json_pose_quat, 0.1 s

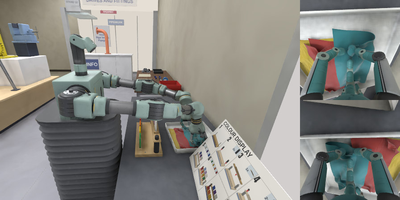R 705 -103 34, 18 -1 -98, -83 54 -16, 26, tips 0 -22 147, 18 11 147, -18 10 147. L 702 59 39, 21 -1 -98, 87 46 18, 30, tips 0 23 147, 20 -11 147, -20 -11 147. Base. Camera 331 -830 617, 9 93 -37, 100 -9 1
{"right": {"position": [0.705, -0.103, 0.034], "rotation": [0.079, -0.477, 0.874, -0.047], "gripper": 0.026, "thumb": [0.000, -0.022, 0.147], "index": [0.018, 0.011, 0.147], "middle": [-0.018, 0.010, 0.147]}, "left": {"position": [0.702, 0.059, 0.039], "rotation": [0.092, 0.516, 0.850, 0.050], "gripper": 0.030, "thumb": [0.000, 0.023, 0.147], "index": [0.020, -0.011, 0.147], "middle": [-0.020, -0.011, 0.147]}, "base": [0.000, 0.000, 0.000]}

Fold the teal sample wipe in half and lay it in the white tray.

{"right": {"position": [0.705, -0.103, 0.032]}, "left": {"position": [0.702, 0.059, 0.037], "index": [0.020, -0.011, 0.146], "middle": [-0.020, -0.011, 0.146]}}
